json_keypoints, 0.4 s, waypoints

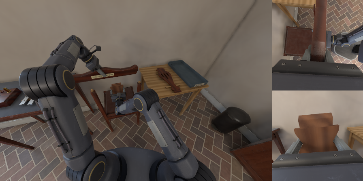R 597 234 118, 94 35 0, 35 -94 0, 94. L 547 285 319, 16 -43 -89, -94 -35 0, 32. Base. Camera 54 11 694, 68 7 -73, 11 -99 0
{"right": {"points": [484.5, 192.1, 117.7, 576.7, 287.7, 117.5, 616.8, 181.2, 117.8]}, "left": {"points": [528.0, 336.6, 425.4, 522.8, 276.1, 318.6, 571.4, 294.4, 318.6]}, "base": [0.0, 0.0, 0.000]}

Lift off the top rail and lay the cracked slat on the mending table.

{"right": {"points": [476.4, 185.8, 198.5, 582.0, 262.5, 189.9, 604.5, 161.0, 189.3]}, "left": {"points": [443.4, 442.1, 457.8, 453.0, 387.2, 351.0, 472.1, 394.5, 350.9]}, "base": [0.1, -0.1, 0.000]}
